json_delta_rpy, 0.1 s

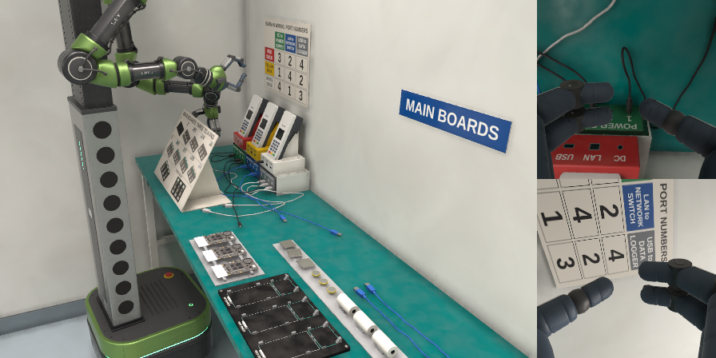R 388 -231 1263, 98 -4 20, -20 1 98, 21, tips 0 -20 129, 12 18 131, -12 19 131. L 396 85 926, 6 -1 -100, 19 98 0, 21, tips 0 19 129, 12 -19 131, -12 -19 131. Base. Camera -471 -1793 1557, 48 79 -38, 85 -52 0

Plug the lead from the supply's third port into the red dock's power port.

{"right": {"position": {"x": 0.2, "y": 1.2, "z": 0.2}}, "left": {"position": {"x": 0.1, "y": 0.9, "z": -0.1}}, "base": {"forward": -0.4, "left": -3.7, "turn_left": -0.1}}
